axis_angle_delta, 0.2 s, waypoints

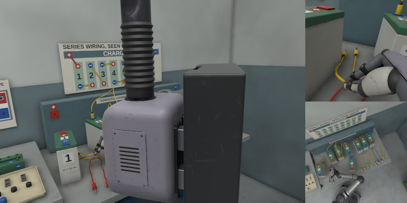R 405 -329 82, 53 42 -74, 70 -71 11, 0, tips 14 33 105, 15 41 105, 5 37 59, -8 34 53. Base. Camera -119 422 503, 31 -92 -22, -95 -31 -4

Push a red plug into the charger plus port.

position: -0.7 -0.5 3.6; rotation: 0.15 -0.62 0.77 18.2; thumb: 0.0 1.9 -0.8; index: 0.2 -1.7 -0.8; middle: 0.0 0.0 -0.2; ring: 0.0 0.0 -0.2
base: 0.0 0.0 0.0
